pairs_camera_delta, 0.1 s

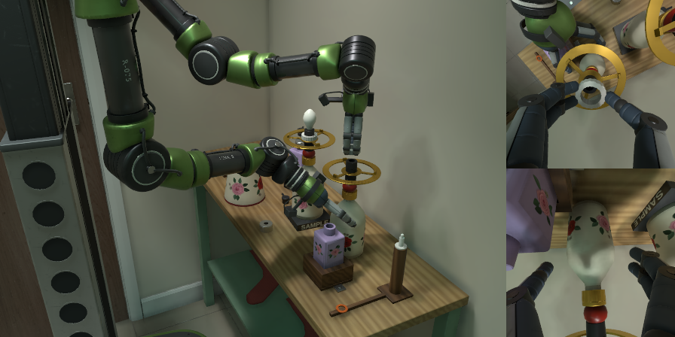R 209 109 1243, 61 49 62, -49 -37 79, 107, tips 0 -63 145, 12 61 146, -12 61 146. L 242 -57 1190, 2 92 40, 22 -39 89, 35, tips 0 28 145, 12 -24 147, -12 -24 146. Base. Camera 792, -3 -90 -44

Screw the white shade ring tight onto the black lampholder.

R: position x=+25 y=+20 z=+24 rotation rx=+0.0 ry=+0.0 rz=+0.1 grip=-1 thumb thumb_x=+0 thumb_y=-1 thumb_z=+0 index index_x=+0 index_y=+0 index_z=+0 middle middle_x=+0 middle_y=+0 middle_z=+0 | L: position x=+0 y=+1 z=+0 grip=-16 thumb thumb_x=+0 thumb_y=-12 thumb_z=-3 index index_x=+0 index_y=+11 index_z=-3 middle middle_x=+0 middle_y=+10 middle_z=-3 | base forward=+0 left=+0 turn_left=+0.0
